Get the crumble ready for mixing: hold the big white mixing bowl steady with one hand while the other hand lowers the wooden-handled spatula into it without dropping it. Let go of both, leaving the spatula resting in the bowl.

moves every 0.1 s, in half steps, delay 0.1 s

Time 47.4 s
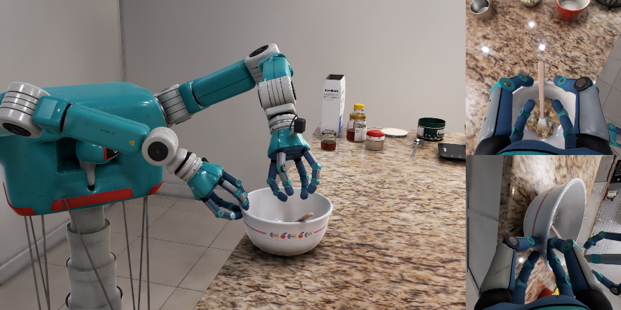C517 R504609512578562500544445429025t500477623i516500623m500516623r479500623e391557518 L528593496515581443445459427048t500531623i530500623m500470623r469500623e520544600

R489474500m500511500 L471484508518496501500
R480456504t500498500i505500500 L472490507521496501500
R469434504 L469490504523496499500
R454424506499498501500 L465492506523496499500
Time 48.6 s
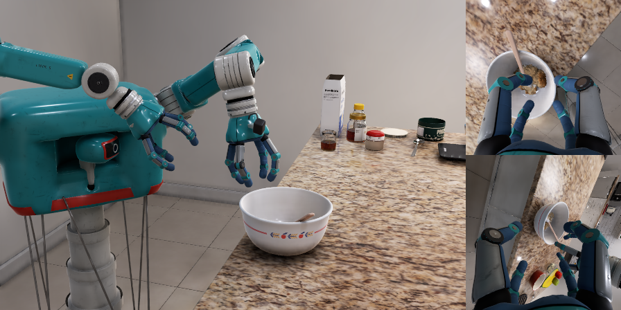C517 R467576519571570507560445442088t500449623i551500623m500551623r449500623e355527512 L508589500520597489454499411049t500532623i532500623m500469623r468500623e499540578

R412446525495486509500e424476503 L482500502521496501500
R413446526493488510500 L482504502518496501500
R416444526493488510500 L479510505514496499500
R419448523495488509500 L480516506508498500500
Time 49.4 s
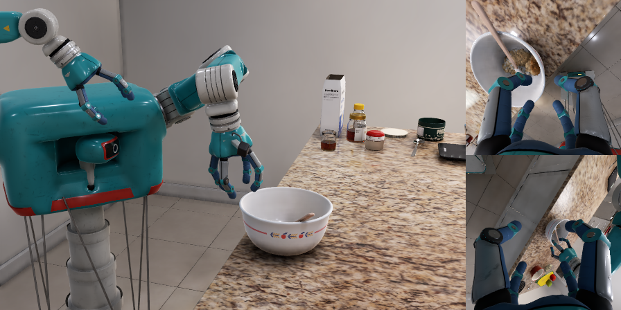C517 R433556528561579512575449458090t500448623i551500623m500552623r448500623e328522514 L501596501520598507457515411049t500532623i532500623m500469623r468500623e494545571

R483486506 L500506503
hold
hold
hold
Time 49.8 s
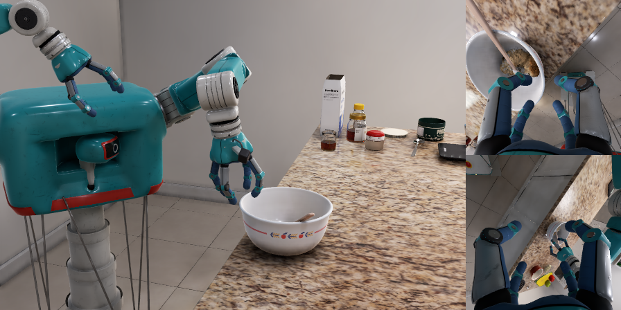C517 R430554529560579513576449460090t500448623i551500623m500552623r448500623e326521515 L502598502520598507457515411049t500532623i532500623m500469623r468500623e495545571

hold
hold
hold
hold
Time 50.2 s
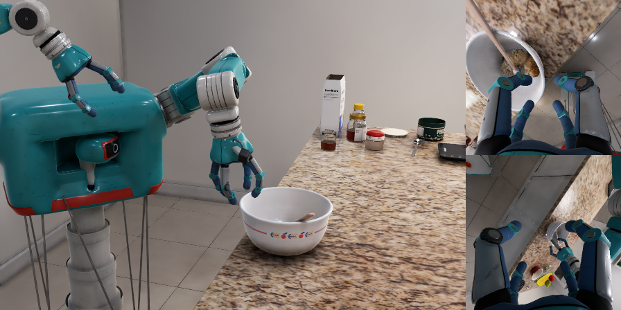C517 R430554529560579513576449460090t500448623i551500623m500552623r448500623e326521515 L502598502520598507457515411049t500532623i532500623m500469623r468500623e495545571

hold
L503516503t500495500i496500500m500504500r504500500
L509534505t500488500i489500500m500511500r511500500
L512546505t500488500i489500500r511500500
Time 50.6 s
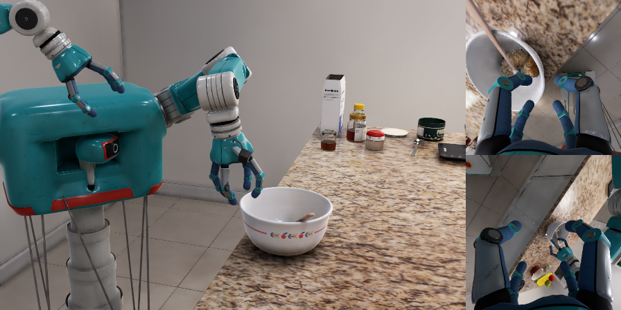C517 R430554529560579513576449460090t500448623i551500623m500552623r448500623e326521515 L502600502520598507457515411045t500529623i530500623m500470623r470500623e496547571

L512548505t500488500i489500500m500511500r511500500
L509542505t500495500i490500500m500510500r510500500
L506530503t500495500i495500500m500504500r505500500
L503516503i495500500m500505500r505500500
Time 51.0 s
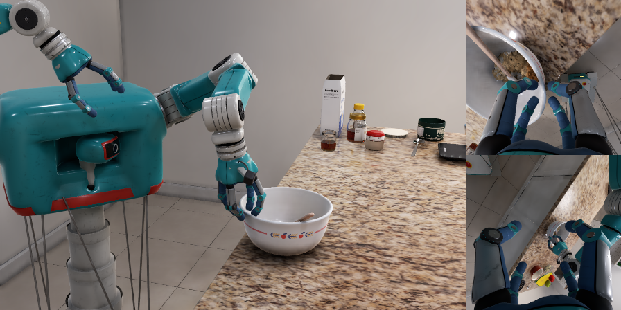C517 R430554529560579513576449460090t500448623i551500623m500552623r448500623e326521515 L504610503520598507457515411021t500517623i518500623m500483623r482500623e499550572

Lt500496498i496500498m500504498r504500498
Lt500499500i498500500m500502500r502500500
Lt500496499i495500498m500505498r505500498
Lt500494498i490500496m500509496r509500496
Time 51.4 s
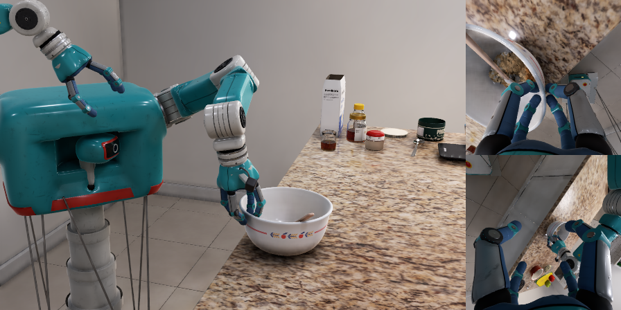C517 R430554529560579513576449460090t500448623i551500623m500552623r448500623e326521515 L505612503520598507457515411014t500514622i514500623m500486622r486500622e499551572

Lt500501501i500500501m500499501r500500501
Lt500503501m500497502
Lt500504502i503500502m500495503r497500502
hold
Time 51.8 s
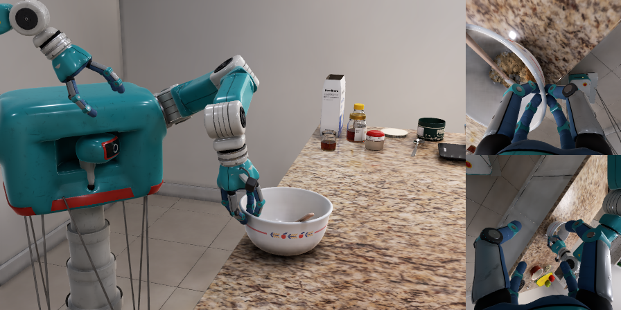C517 R430554529560579513576449460090t500448623i551500623m500552623r448500623e326521515 L505612503520598507457515411013t500513623i513500623m500487623r487500623e499551572

Lt500501500i502500500m500499500r499500500
Li501500500
Li500500499
hold
hold
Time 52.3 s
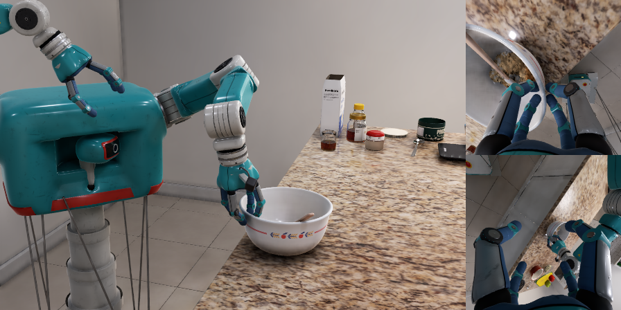C517 R430554529560579513576449460090t500448623i551500623m500552623r448500623e326521515 L505612503520598507457515411015t500514623i515500623m500486623r486500623e499551572

hold
hold
hold
hold
hold
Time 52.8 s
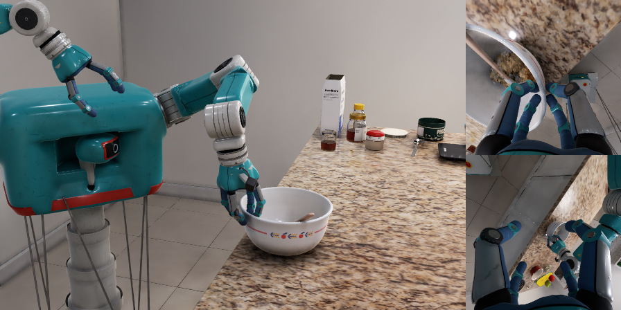C517 R430554529560579513576449460090t500448623i551500623m500552623r448500623e326521515 L505612503520598507457515411015t500514623i515500623m500486623r486500623e499551572

hold
Lt500499500i499500500m500501500r502500500
Lt500495500i496500500m500505500r505500500
Lr505500500
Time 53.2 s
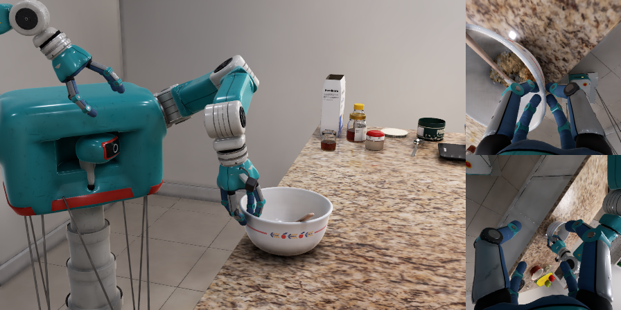C517 R430554529560579513576449460090t500448623i551500623m500552623r448500623e326521515 L505612503520598507457515411013t500513623i514500623m500487623r487500623e499551572

Lt500495500i495500500m500505500r505500500
Lt500495500i501500500m500505500r501500500
Lt500498499i496500498m500503498r505500498
Lt500494496i488500494m500511494r512500493
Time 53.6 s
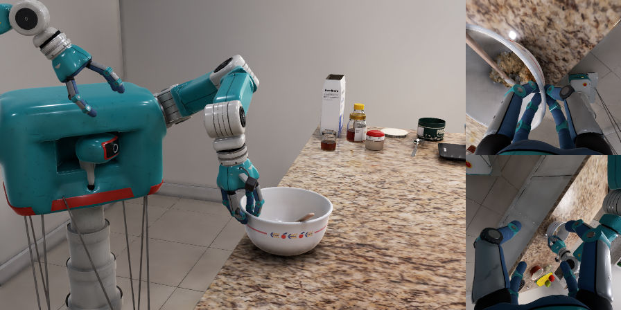C517 R430554529560579513576449460090t500448623i551500623m500552623r448500623e326521515 L505612503520598507457515411006t500509624i513500624m500490624r489500624e499550572

Lt500489492i481500489m500517488r519500488
Lt500487492i480500488m500519488r521500487
L509496511m500517489e506492508
L525496526t500489493i482500489e519484523
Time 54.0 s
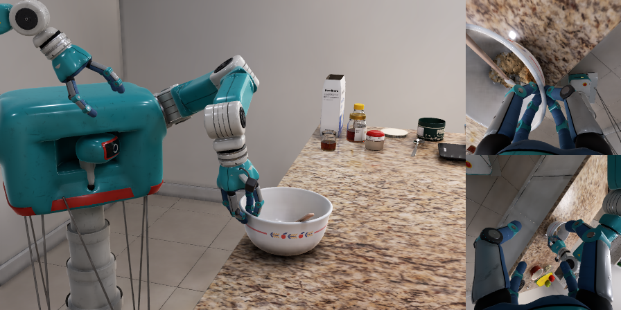C517 R430554529560579513576449460090t500448623i551500623m500552623r448500623e326521515 L505612503520598507457515411002t500508622i510500622m500492622r490500623e500550572

L546496542r519500488
L560500553i484500490
L565498560
L566498564
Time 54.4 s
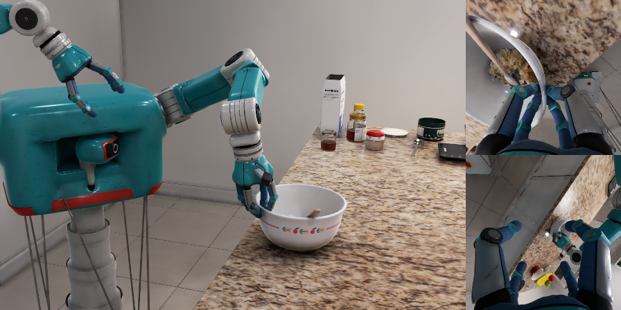C517 R430554529560579513576449460090t500448623i551500623m500552623r448500623e326521515 L516612513520598506457515411003t500509622i508500622m500492622r491500623e508547582

L569498566i486500492
L569498566
L571498565
L568498565
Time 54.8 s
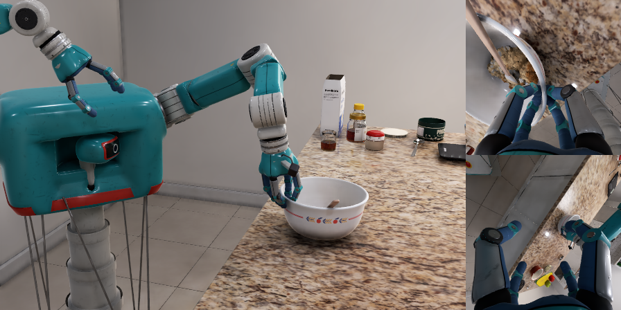C517 R430554529560579513576449460090t500448623i551500623m500552623r448500623e326521515 L531612526520598506457514411004t500509622i508500622m500492622r491500623e518546595

L568498565
L568498565e525498556
L568500565
L568498565t500487492i487501492m499517489r519501488
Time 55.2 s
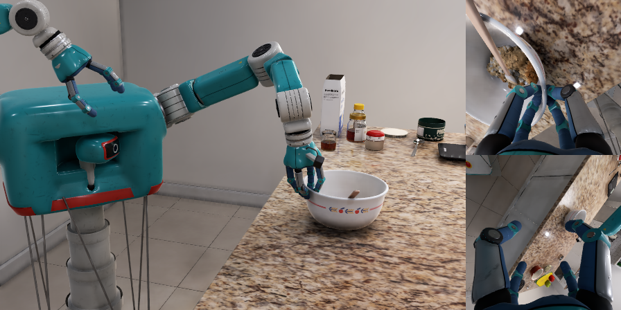C517 R430554529560579513576449460090t500448623i551500623m500552623r448500623e326521515 L545612540520598506457515411004t500509623i508500622m500492622r491500623e524546607

L566498564i487501492m499517489r519501488
L566498564i488501492m499517489r519501488
L566498564i488501492m498517489r519501488
L566498564i488501493m498517489r519501488
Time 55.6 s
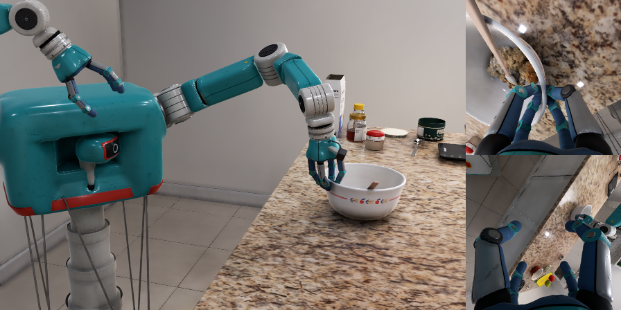C517 R430554529560579513576449460090t500448623i551500623m500552623r448500623e326521515 L560612553520598506457515411004t500509622i508500621m500492622r491500623e528548619

L566498564i488501493m498517489r519501488
L566498564i488501493m498517489r519501488e506506535
L565498562i488501493m498517489r519501488
L562498560t499487492i488501493m498517489r519501488
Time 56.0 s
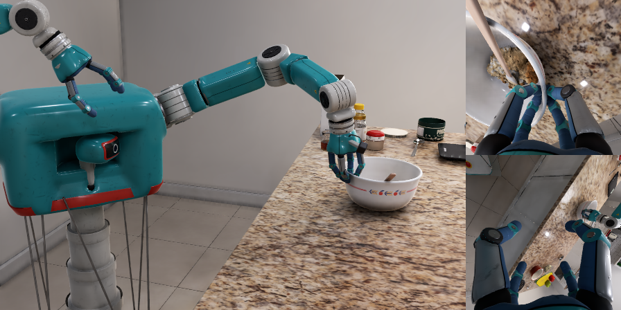C517 R430554529560579513576449460090t500448623i551500623m500552623r448500623e326521515 L574612566520598506457515411004t500509622i508500621m500492622r491500623e530550627

L555500553t499487492i488502493m498517489r519502488
L547498546t499488493i489501494m498515490r517501489
L538498538t500495497i495501498m499507496r508501496
L533498533t500501500i501500500m500499500r499500500
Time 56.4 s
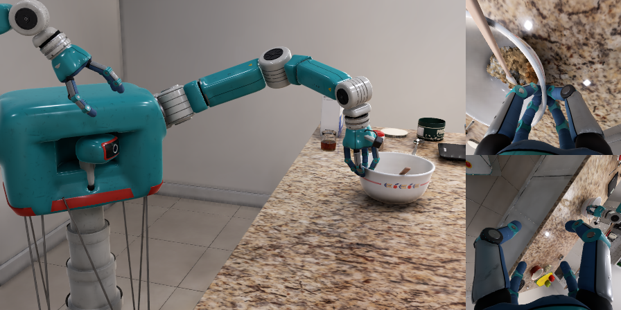C517 R430554529560579513576449460090t500448623i551500623m500552623r448500623e326521515 L584612576520598506457515411004t500509622i508500622m500492622r490500623e531552631

L519498520t500502500i502500500m500498500r498500500
Lt500503500i503500500m500497500r497500500
L500486500t500503500i504500500m500496500r497500500
L494466497t500510500i511500501m500488501r490500500
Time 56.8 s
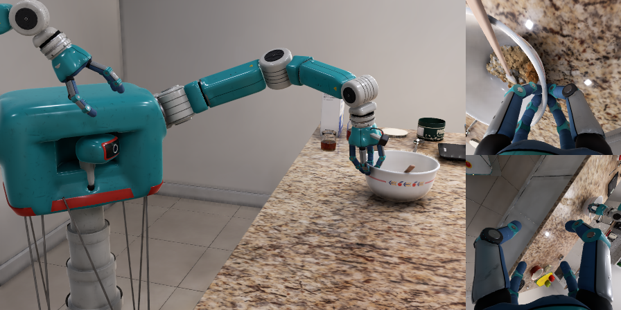C517 R430554529560579513576449460090t500448623i551500623m500552623r448500623e326521515 L587611578520598507457515411011t500513623i511500622m500489622r487500623e531552632

L484440496t500518499i518500501m500479500r480500499
L476420500t500517499m500483500r483500499
R499498501 L462414506t500509500m500489500r490500500
L447416516t500501501m500497501e486470536
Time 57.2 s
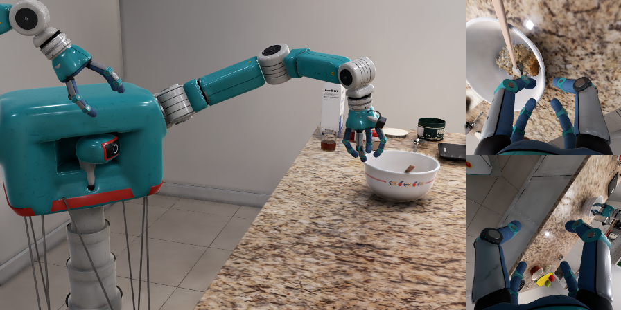C517 R430554529560579513576449460090t500448623i551500623m500552623r448500623e326521515 L582596578520598506457515411045t500531622i527500623m500472622r471500622e529548634

L436422525t500507501i510500501m500491501r492500501
L429430530500500503500t500516500i517500500m500483500r484500500
L436444528t500521500i522500500m500478500r479500500
L446452524
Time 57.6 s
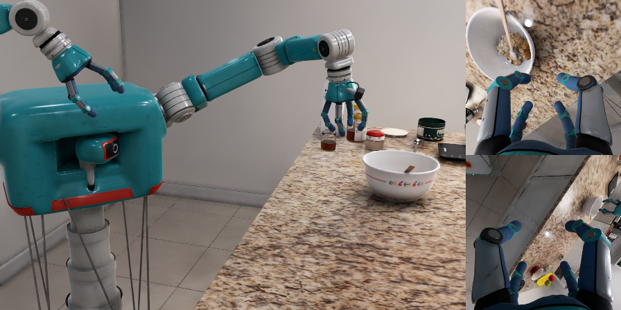C517 R430554529560579513576449460090t500448623i551500623m500552623r448500623e326521515 L568581584520598506457515411072t500544623i542500623m500458623r458500623e526545644

L456462519
L467470516
L481482509m500499500
L492492503
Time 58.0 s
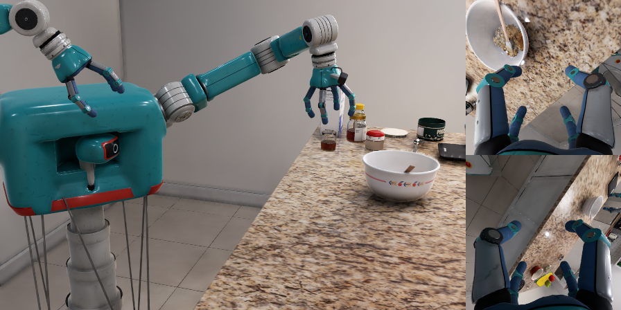C517 R430554529560579513576449460090t500448623i551500623m500552623r448500623e326521515 L561575587520598507457515411090t500552623i551500623m500448623r449500623e525545648

hold
hold
hold
hold
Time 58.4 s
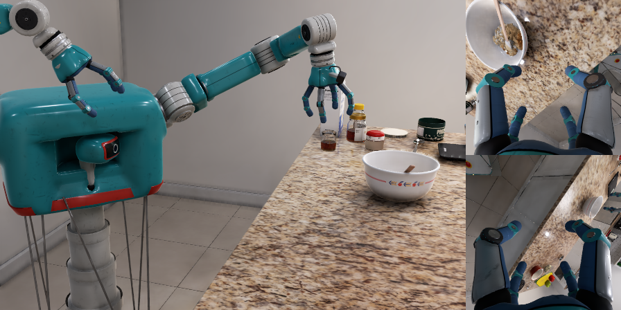C517 R430554529560579513576449460090t500448623i551500623m500552623r448500623e326521515 L561575587520598507457515411090t500552623i552500623m500448623r449500623e525545648

hold
hold
hold
hold
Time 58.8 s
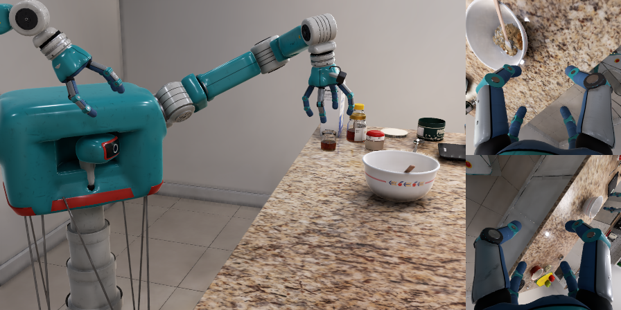C517 R430554529560579513576449460090t500448623i551500623m500552623r448500623e326521515 L561575587520598507457515411090t500552623i552500623m500448623r449500623e525545648

done
